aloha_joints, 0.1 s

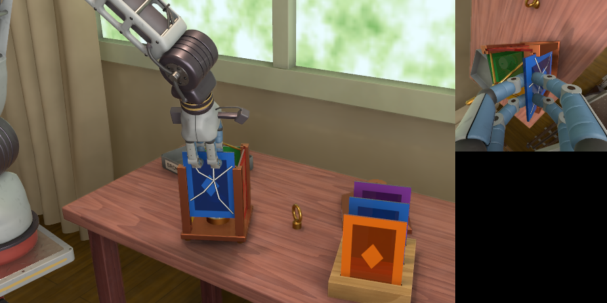R joints 51 11 124 35 49 68, 656 -256 195, 35 26 -90, -73 -53 -44, 1, tips 18 -9 145, 18 8 147, -18 8 146, -18 -9 146. Torso joints 332. Base. Camera -28 -1025 658, 63 66 -40, 71 -70 -4
[0.887, 0.196, 2.168, 0.616, 0.857, 1.194, 0.01, 0.018, -0.009, 0.145, 0.018, 0.008, 0.147, -0.018, 0.008, 0.146, -0.018, -0.009, 0.146, 0.332, 0.000, 0.000, 0.000]

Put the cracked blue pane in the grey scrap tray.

[0.768, 0.141, 2.094, 0.313, 0.894, 1.547, 0.00, 0.018, -0.002, 0.143, 0.018, -0.005, 0.141, -0.018, -0.003, 0.141, -0.018, 0.003, 0.141, 0.332, 0.000, 0.000, 0.000]
